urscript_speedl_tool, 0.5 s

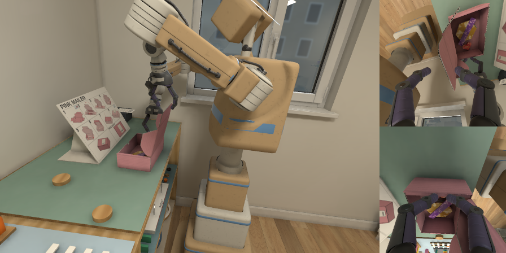R -166 433 946, -4 97 -24, 99 1 -13, 15, tips 0 -17 143, 0 15 144. L -83 220 765, 14 95 27, -92 2 38, 49, tips 0 33 145, 0 -32 147. Base. Camera 530, 3 37 93, 100 -8 0

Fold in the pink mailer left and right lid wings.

speedl(in_tool([0.001, 0.000, 0.000, 0.00, 0.00, 0.00]), a=5) # right
rq_move(202) # right
set_thumb([0.000, 0.000, 0.000]) # right
set_index([0.000, 0.000, 0.000]) # right
speedl(in_tool([-0.019, 0.072, 0.078, 0.04, -0.09, -0.46]), a=5) # left
rq_move(157) # left
set_thumb([0.000, 0.000, 0.000]) # left
set_index([0.000, 0.000, 0.000]) # left
set_base([0.000, 0.000, 0.000])
